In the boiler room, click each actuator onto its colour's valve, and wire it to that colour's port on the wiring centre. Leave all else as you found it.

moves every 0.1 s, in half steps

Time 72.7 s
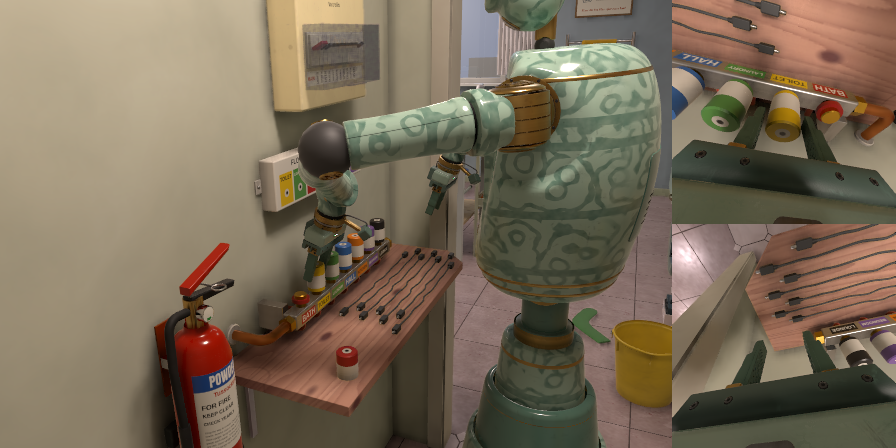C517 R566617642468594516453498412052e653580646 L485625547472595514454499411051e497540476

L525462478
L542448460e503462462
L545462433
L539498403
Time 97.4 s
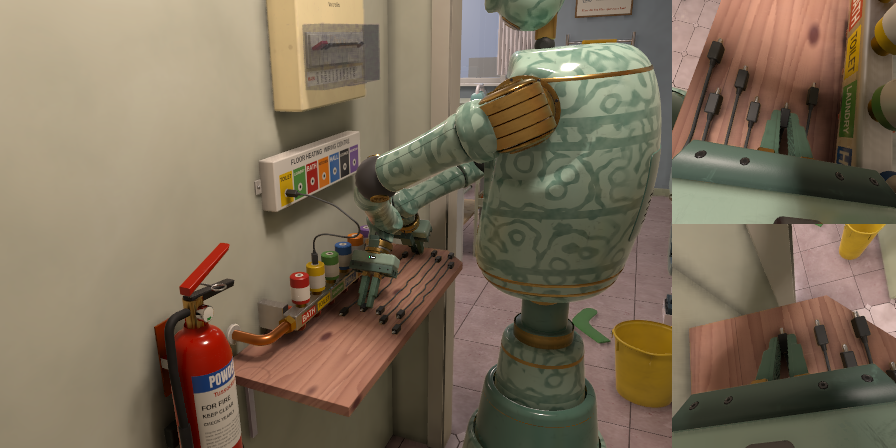C517 R557650649527582551588501452012e606582645 L513651558472580447411500546012e521565528

R507482495 L507482497
R513462484499502503500 L515460496501502502500
R511440456491508510500 L530432498507512501500
R505428426482512519500 L539410500512524502500
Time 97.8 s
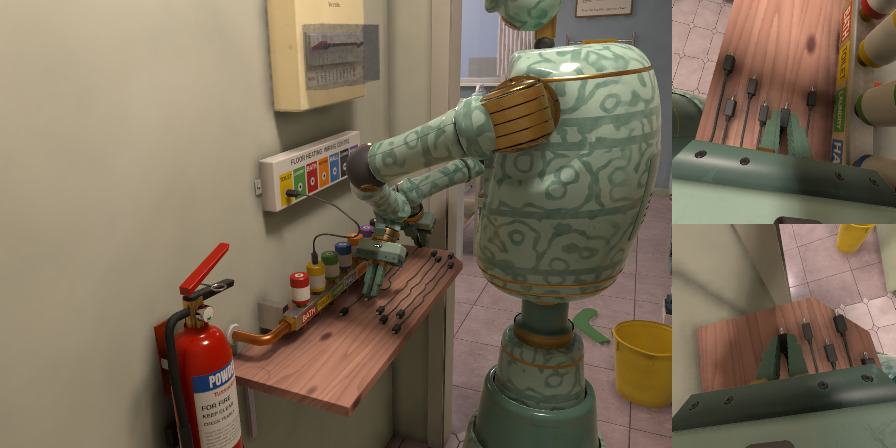C517 R558641643524585547586504449012e609580648 L517642557469582452414497551012e516559527

R491426399475518528500 L541390504516534502500
R479432381470522532500 L534382509519540503500
R466444371467524536500 L520378515522544499500
R457452366464524537500e477512482 L507378521521544498500
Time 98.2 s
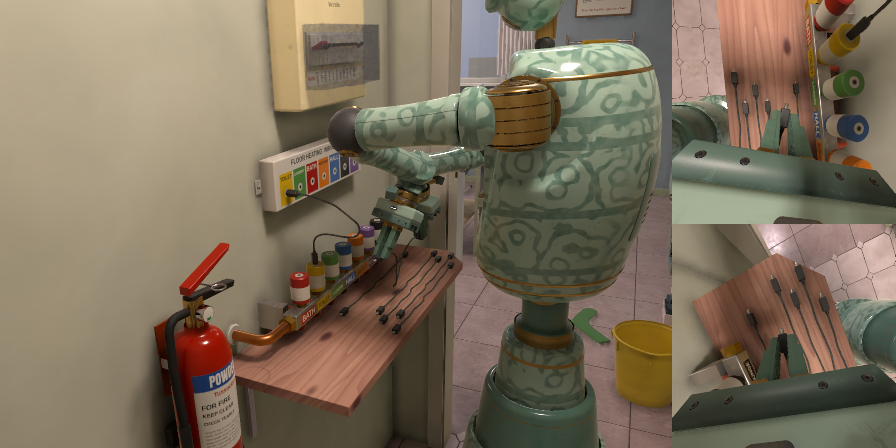C517 R553628619507596526576512436012e607576650 L523618560458587475432488573012e508540523

R450460365463522536500e478528468 L494380522520544496500
R448464364461522536500e477536457 L487382521518546497500
R446466364461520536500e481542451 L481384517518546497500
R449466367462520538500 L478386509516546497500
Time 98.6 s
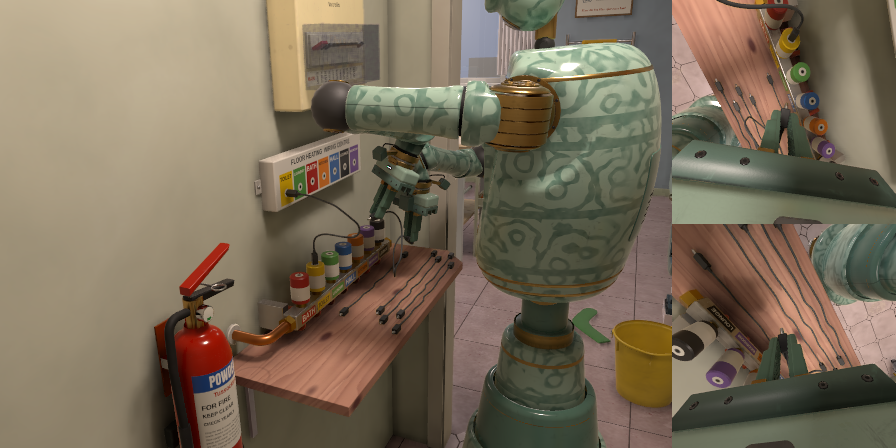C517 R544622595487599503564511424012e602583642 L521597564456590498455480587012e501527511

R452466368462518538500 L475390493518546501500e473474401
R455462369463516540500 L474394476517546504500
R455458371461516541500 L473400457517546508500
R453454376462514543500 L471406447517546510500
